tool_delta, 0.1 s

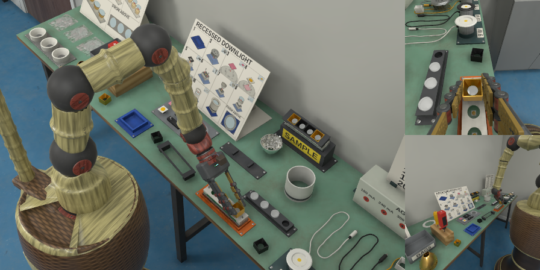R 95 1414 968, 49 66 -57, -75 -1 -66, 34. Base. Camera 2287, -1 74 67, 100 1 0

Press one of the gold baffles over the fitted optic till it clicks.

R496501503500500500492 B500500500
